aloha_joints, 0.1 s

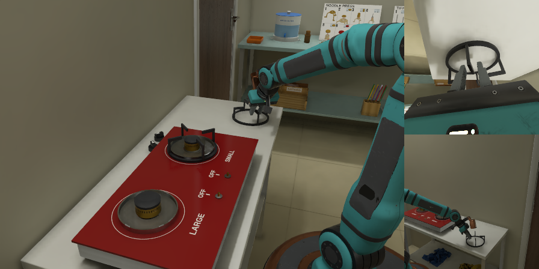R joints 58 -9 127 -9 31 15, 355 -495 50, 22 -49 -85, 91 40 0, 26. Camera 381 733 593, 14 -87 -47, -99 -16 0
[1.005, -0.162, 2.214, -0.151, 0.536, 0.258, 0.23]

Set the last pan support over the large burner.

[1.005, -0.162, 2.214, -0.151, 0.537, 0.258, 0.00]
